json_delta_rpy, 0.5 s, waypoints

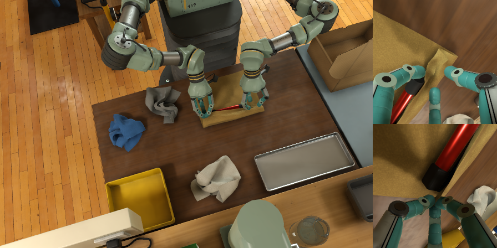R 502 -112 839, 57 0 -82, 82 0 57, 0, tips 0 -8 147, 3 5 148, -6 4 149. L 515 83 840, 32 1 -95, 47 87 17, 34, tips 0 25 147, 21 -12 147, -22 -12 147. Base. Camera 1037 -252 1953, -42 5 -91, 27 96 -7

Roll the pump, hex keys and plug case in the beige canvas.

{"right": {"position": {"x": -0.1, "y": 0.0, "z": 0.0}, "grip": 0.22, "thumb": {"thumb_x": 0.0, "thumb_y": 23.9, "thumb_z": -15.5}, "index": {"index_x": -27.7, "index_y": -18.8, "index_z": -25.6}, "middle": {"middle_x": 31.7, "middle_y": -18.2, "middle_z": -27.7}}, "left": {"position": {"x": 1.9, "y": -0.8, "z": 0.3}, "rotation": {"roll": -0.1, "pitch": 1.5, "yaw": 0.0}, "grip": 0.26, "thumb": {"thumb_x": 0.0, "thumb_y": 4.0, "thumb_z": 0.0}, "index": {"index_x": 3.4, "index_y": -2.0, "index_z": 0.0}, "middle": {"middle_x": -3.4, "middle_y": -2.0, "middle_z": 0.0}}, "base": {"forward": 0.1, "left": 0.2, "turn_left": 0.0}}
